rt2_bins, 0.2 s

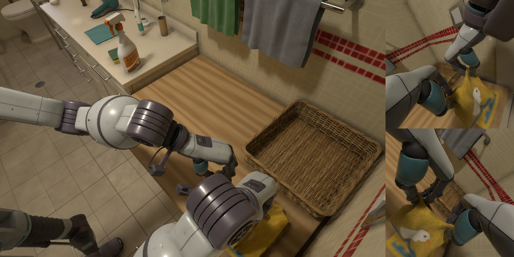R 597 -389 199, 3 -22 -98, 97 24 -2, 4, tips 24 47 152, 30 72 155, 7 71 154. L 577 -268 197, 1 -21 -98, -90 42 -10, 1, tips 22 -50 151, 30 -73 154, 5 -71 153. Base. Camera 404 -467 771, 30 53 -79, 82 -57 -7

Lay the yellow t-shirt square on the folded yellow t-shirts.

0 128 117 126 127 129 130 255 128 128 128 128 128 128 128 128 128 128 118 126 127 127 129 255 128 128 128 128 128 128 128 128 128 128 128 128
